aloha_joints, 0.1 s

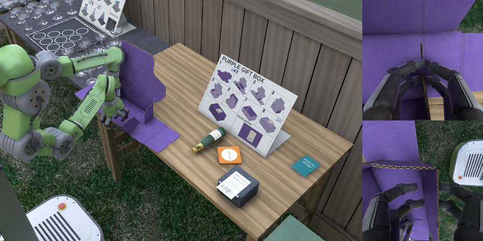R joints -17 -26 58 76 43 -120 -121, 460 -73 836, 18 9 -98, -98 1 -18, 32, tips 18 -16 131, 18 32 131, -18 32 131, -18 -4 130. L joints -11 19 49 16 41 -123 -36, 539 115 801, -24 7 -97, -1 100 7, 0, tips 19 8 146, 18 -2 143, -18 -6 141, -18 8 142. Torso joints 708. Base. Camera -180 -1188 2033, 49 53 -69, 73 -68 0
[-0.190, 0.339, 0.863, 0.280, 0.723, -2.148, -0.621, 0.00, 0.019, 0.008, 0.146, 0.018, -0.002, 0.143, -0.018, -0.006, 0.141, -0.018, 0.008, 0.142, -0.300, -0.449, 1.021, 1.322, 0.746, -2.097, -2.120, 0.26, 0.018, -0.016, 0.131, 0.018, 0.032, 0.131, -0.018, 0.032, 0.131, -0.018, -0.004, 0.130, 0.708, 0.000, 0.000, 0.000]

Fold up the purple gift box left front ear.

[-0.188, 0.352, 0.842, 0.277, 0.723, -2.140, -0.637, 0.00, 0.019, -0.003, 0.141, 0.018, 0.004, 0.139, -0.018, 0.003, 0.136, -0.018, -0.003, 0.137, -0.301, -0.449, 1.021, 1.321, 0.745, -2.097, -2.115, 0.25, 0.018, -0.014, 0.131, 0.018, 0.033, 0.131, -0.018, 0.032, 0.130, -0.018, -0.004, 0.130, 0.707, 0.000, 0.000, 0.000]
